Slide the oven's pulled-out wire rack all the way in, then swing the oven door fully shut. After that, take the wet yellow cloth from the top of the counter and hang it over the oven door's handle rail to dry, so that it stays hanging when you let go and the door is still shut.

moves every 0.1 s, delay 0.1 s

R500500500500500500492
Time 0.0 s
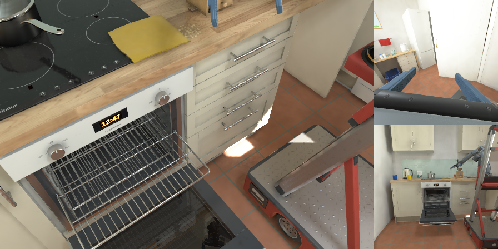C550 R530590407499525403404528508128e623526453

R500503496501501502500
R499507491503503504475
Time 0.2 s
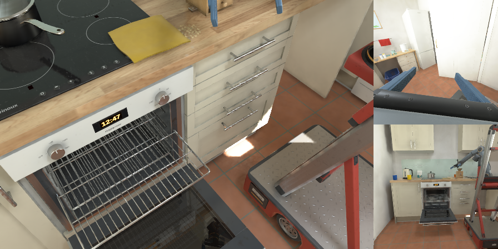C550 R530590406498525403404527509128e623526453

R497515484506505507500
R495524477509507510480
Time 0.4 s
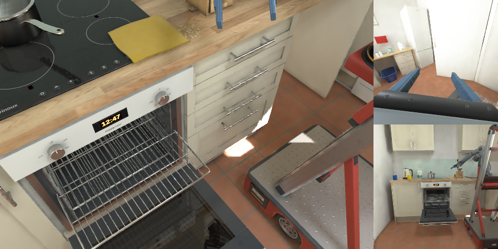C550 R530592404494527404403523512103e624525452

R495531473511507512500
R494537474513506513477
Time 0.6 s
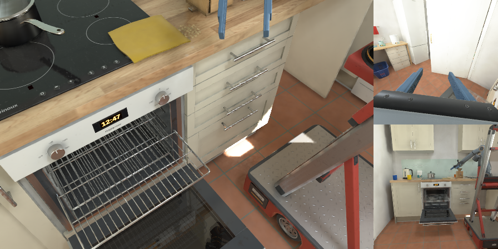C550 R529598398487534407403514519083e628524450

R493542475514505512500
R492546476514503512476
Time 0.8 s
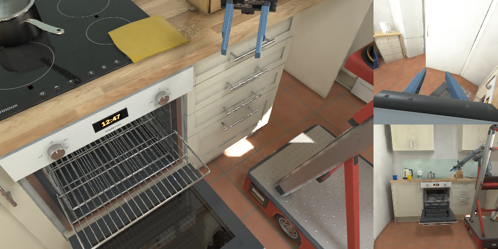C550 R527607392480541411403502523061e631524448

R491549478514501511500
R490551480514500511475
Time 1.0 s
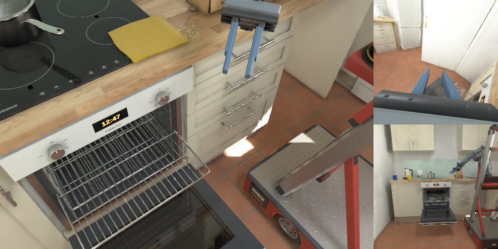C550 R525617387475548416403491524038e631524446

R489552482515499510500
R488552484515498510483
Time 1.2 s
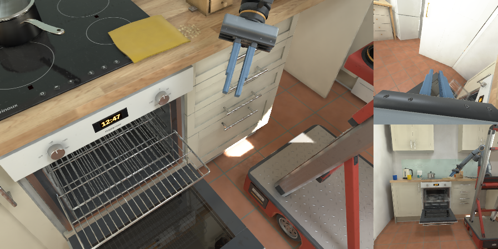C550 R523629383471554421404481522015e627524444

R487552486515496509500
R485553488515495509500
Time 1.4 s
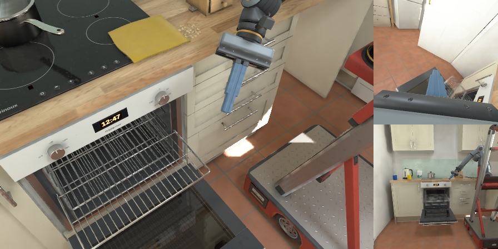C550 R520640379469561427406472517000e621526442

R483552489515495509500
R483551489516494509500
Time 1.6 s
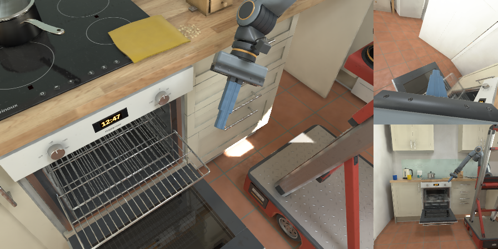C550 R516652376467566433407464510000e614529439

R483551490516494508500
R482551492515494507500
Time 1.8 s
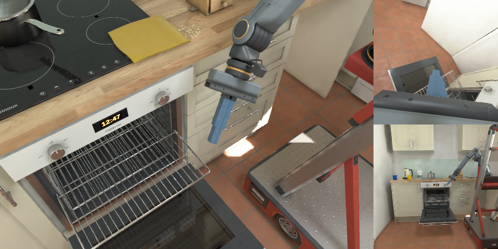C550 R513663374466572439409458500000e606532435

R482551493515493507500
R483551493515493507500
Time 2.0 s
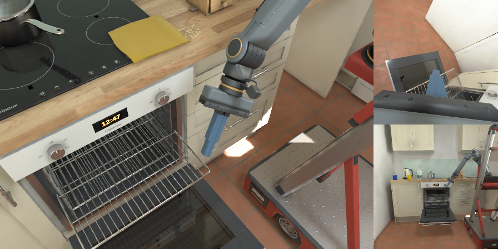C550 R509675372465577446412454491000e599537431

R484551493516493506500
R484550493516493506500
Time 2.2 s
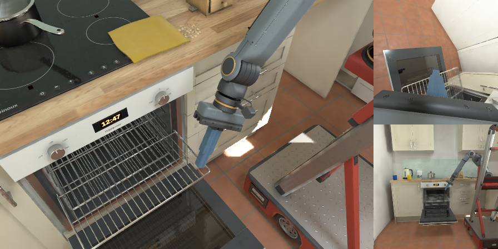C550 R505686371464581453415451480000e591543426

R485548493516494506500
R486548494516494505500
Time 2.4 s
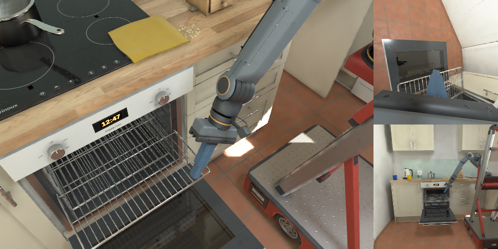C550 R501697369463585461418451470000e585549420

R486547494517494505500
R486546494517495505500
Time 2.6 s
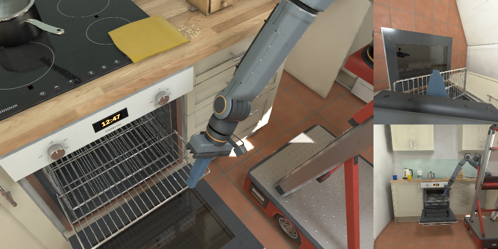C550 R499708368462588470422452460000e580556415

R486544493516495506500
R484542494516496506500
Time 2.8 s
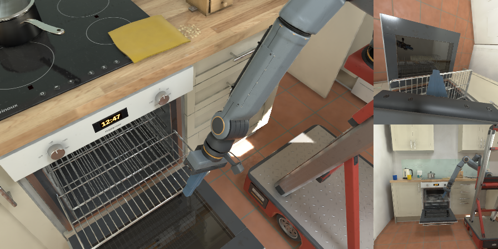C550 R496719367460589480425455451000e575564408

R483540495517497507500
R483538496517498508500
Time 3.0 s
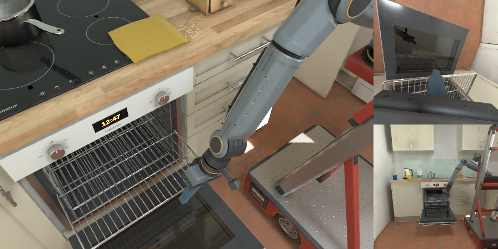C550 R492728365456589490429459443000e572573402

R485532498515500507500
R488525500512501506500
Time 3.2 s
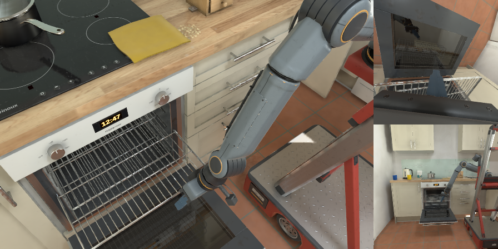C550 R489736365452588500432463437000e570582396

R492516501508500504500
R496506500503500502500
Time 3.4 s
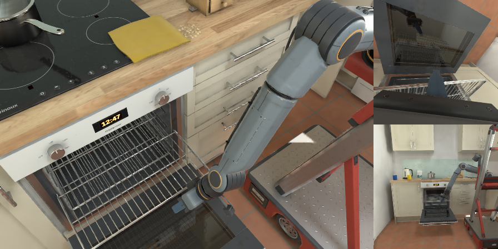C550 R487741365449585508433466434000e569590391

R499500500
hold
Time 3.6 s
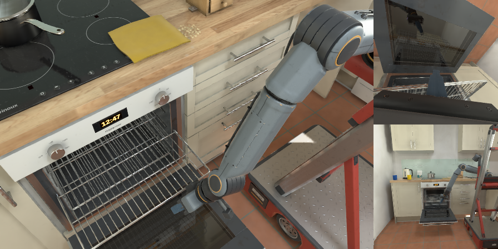C550 R486742365448585509433466434000e569592390

hold
R497499503
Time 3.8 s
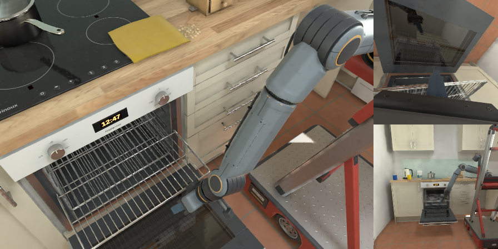C550 R486742365448585509433466434000e569592390

R492499509
R486498517501500501500
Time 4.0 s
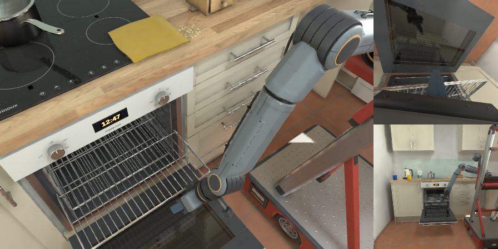C550 R485742366448585509433466434000e568592390

R480498525502500501500
R475499533504500502500
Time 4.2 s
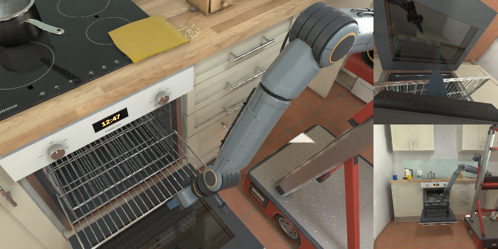C550 R482742370447584510433466433000e567592392

R469499541506501503500
R468499544506501504500
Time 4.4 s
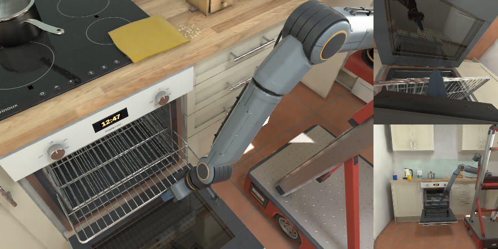C550 R476742378446583513434467432000e564593396

R468499545506500504500
R468499544507500504500
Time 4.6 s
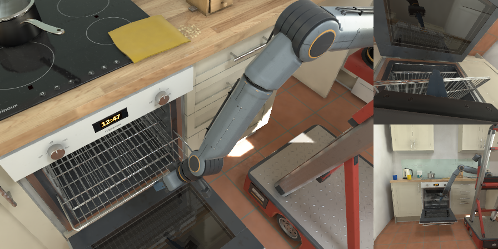C550 R469742388444581517434469431000e561595401

R468500544507501504500
R469500544507501504500
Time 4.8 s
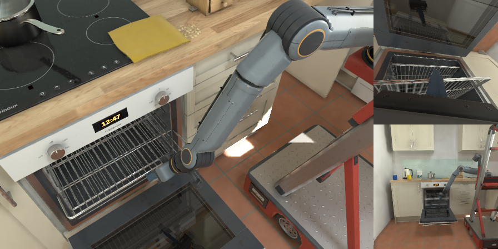C550 R462742398442578521435471430000e558598405

R469500544506501504500
R471500542505501504500
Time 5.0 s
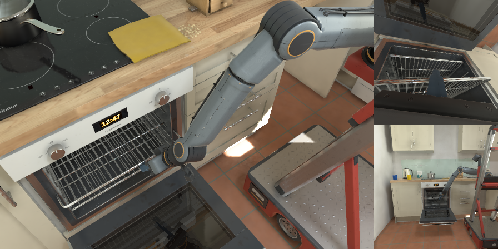C550 R455742408440576525436472429000e555601410

R474499537504500503500
R481499527503500501500
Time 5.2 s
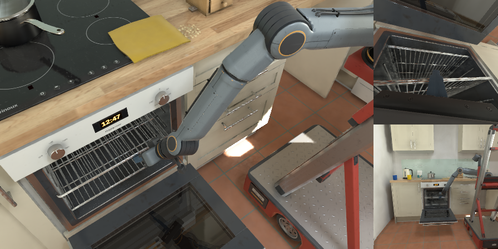C550 R448742417438573528436473428000e553605415

R488499517
R495499508
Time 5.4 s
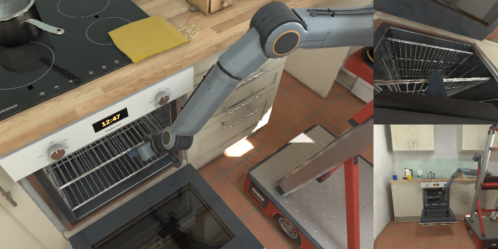C550 R445742422438573529436474427000e551607418

R495498507
R495498507
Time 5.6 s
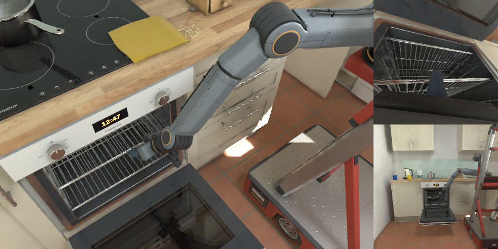C550 R445742422438573529436474427000e551607418

R495498508
hold
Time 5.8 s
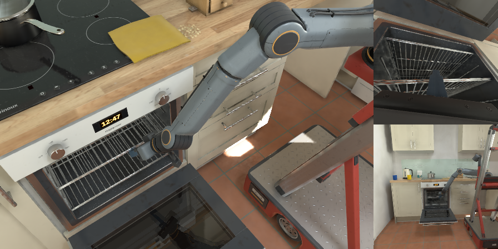C550 R445742422438573528436474427000e551607419

R501497504501499501500
R509497497502495501500
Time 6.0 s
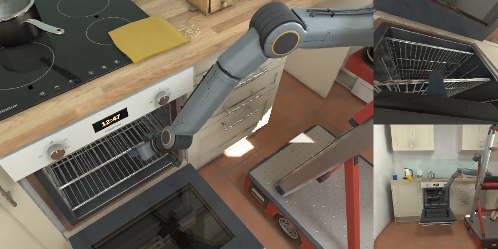C550 R445742422438573528437474427000e551607419

R523497488503490501500
R537500475503485500500
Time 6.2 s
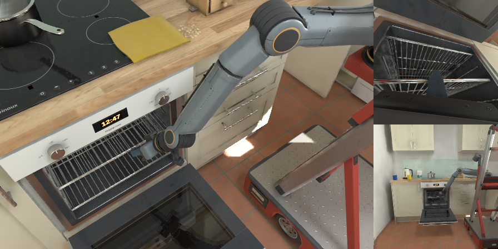C550 R448742422436572526441475424000e551606419

R544504469503483499500
R546507470503482499500
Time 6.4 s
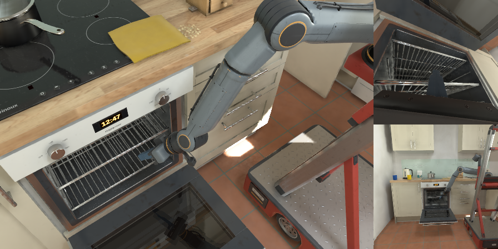C550 R457742416433572520451477416000e553601417

R547509473503482499500
R548511476504483499500
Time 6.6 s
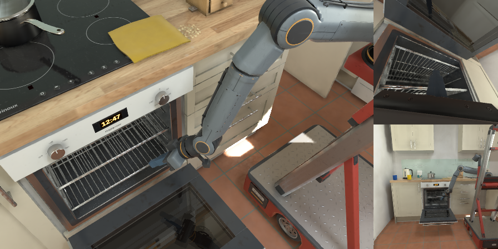C550 R467744409431572512462480410000e555597415

R548514479504483498500
R548515482503483498500
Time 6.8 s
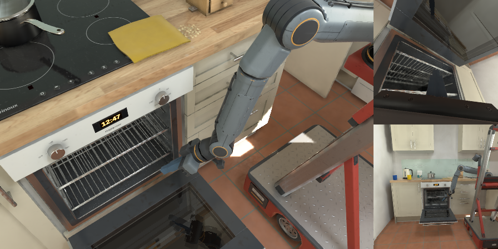C550 R478747404431572506474483405000e557595412

R548517485502484499500
R549519485502485499500
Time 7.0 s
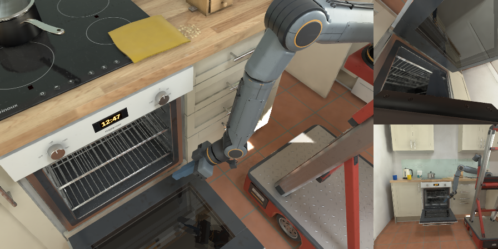C550 R488750400431573499487486402000e557595410

R549520486503485499500
R549521487503485499500
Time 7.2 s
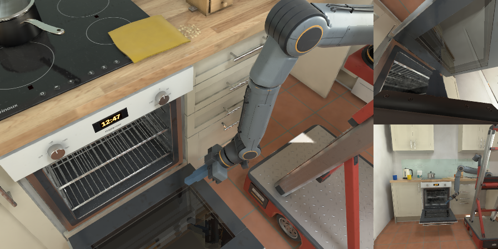C550 R499754397432573493498488401000e558597407

R549521486503485499500
R550520486503485499500
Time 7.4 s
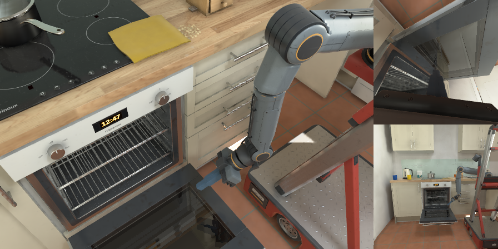C550 R510759394434574487509490401000e558600405

R549519486502485499500
R549520487502485499500
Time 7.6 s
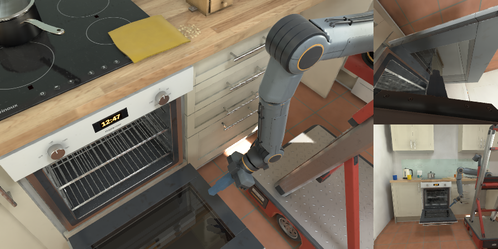C550 R521763391436575481520493402000e558604401

R549521486503485499500
R549522486503485499500
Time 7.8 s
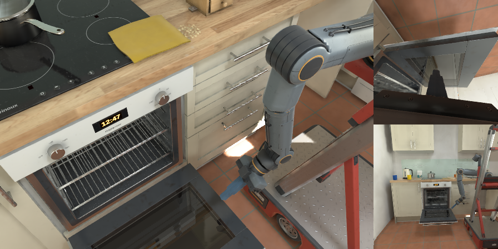C550 R532768388439576476531494405000e559609398

R548525486503484498500
R545528486503485498500
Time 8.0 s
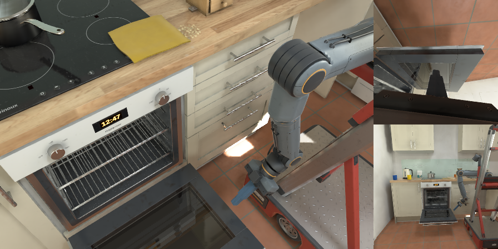C550 R543773384443577471542497409000e560615393

R539533486502486499500
R533540486502486499500
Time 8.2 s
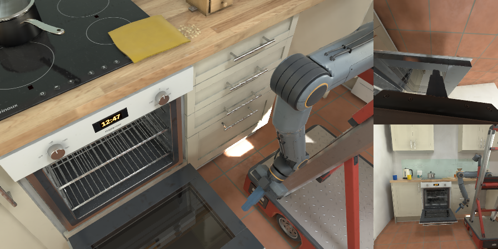C550 R552779381447578466552498415000e562622389

R522545486501488500500
R511548486501490500500
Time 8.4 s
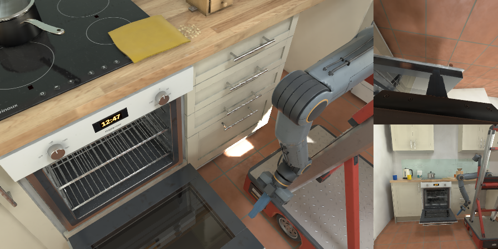C550 R559789378451579462560499420000e564631386

R500543486498493502500
R490532485495496506500
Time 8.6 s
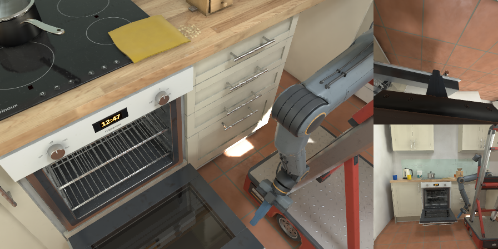C550 R560800375453578459566500425000e566642385

R483523485493498508500
R480519484491500509500
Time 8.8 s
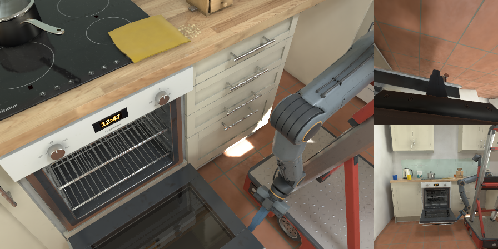C550 R557806371450574455567500426000e568651386

R481516486492500509500
R486512490494500507500
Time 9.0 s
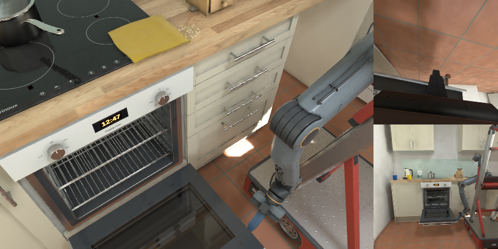C550 R553811368445567450567500426000e569659388

R491507494496500504500
hold
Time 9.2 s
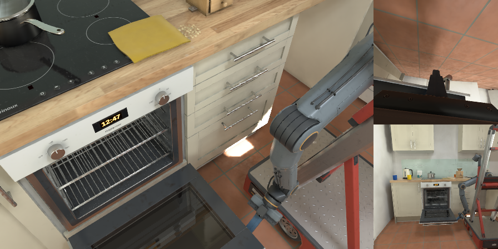C550 R550813366442563447568500426000e571665389

hold
hold
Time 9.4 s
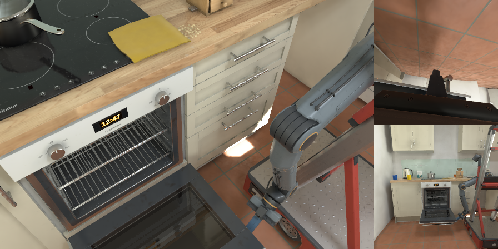C550 R550813365442562447568500426000e571667390

R500499500
R500494500
R500489500
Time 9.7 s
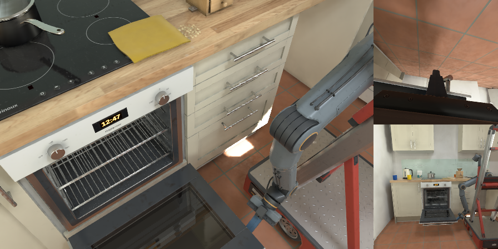C550 R550813366442562447568500426000e571667390

R499483499
R498475498500500501500
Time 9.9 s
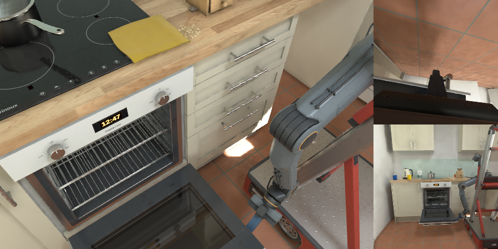C550 R550811366442562447568500426000e570665390

R497466498500500502500
R497461498501500502500
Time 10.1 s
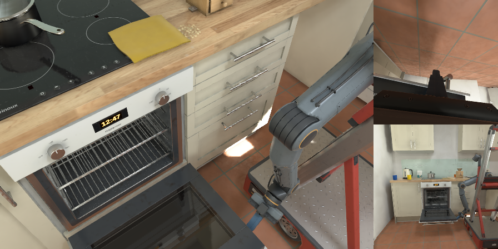C550 R550807366442562447567500426000e569661389

R495453498501500503500
R493447500501501503500
